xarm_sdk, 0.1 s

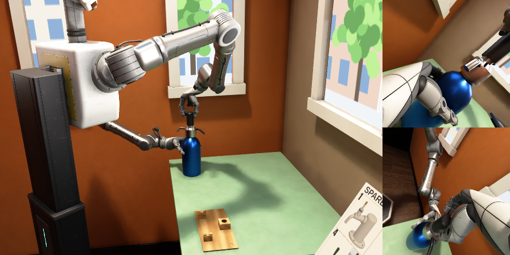R 584 -6 1078, 1 0 -100, -10 100 0, 45, tips 14 21 134, 25 81 136, 7 82 135, -11 43 71. L 589 -5 894, -8 -98 -17, -100 8 0, 89, tips 10 4 134, 24 -101 135, 6 -101 136, -11 -102 132. Base. Camera -555 -1196 1564, 66 68 -32, 71 -70 -3
right.set_servo_cartesian([584.1, -5.5, 1077.7, 180.0, 0.4, -174.4])
right.set_gripper_position(366)
right.move_thumb(13.7, 20.6, 133.8)
right.move_index(25.1, 81.4, 135.6)
right.move_middle(7.2, 81.6, 135.0)
right.move_ring(-10.7, 43.4, 71.1)
left.set_servo_cartesian([588.7, -4.9, 894.4, -179.7, -80.0, -94.7])
left.set_gripper_position(730)
left.move_thumb(9.6, 4.3, 134.4)
left.move_index(24.2, -100.6, 135.3)
left.move_middle(6.3, -101.5, 135.5)
left.move_ring(-11.2, -102.4, 131.9)
base.move(0.0, 0.0, 0.0)

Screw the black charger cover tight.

right.set_servo_cartesian([585.2, -4.8, 1077.9, 179.8, -0.2, -146.3])
right.set_gripper_position(367)
right.move_index(24.9, 82.0, 135.6)
right.move_middle(7.2, 81.8, 135.0)
right.move_ring(-10.9, 43.8, 70.3)
left.set_servo_cartesian([588.3, -4.7, 891.7, -181.1, -80.1, -93.4])
left.set_gripper_position(607)
left.move_thumb(14.4, -29.0, 136.4)
left.move_index(21.8, -78.4, 134.8)
left.move_middle(5.6, -90.3, 134.9)
left.move_ring(-11.3, -98.1, 131.7)
base.move(0.0, -0.1, 0.0)
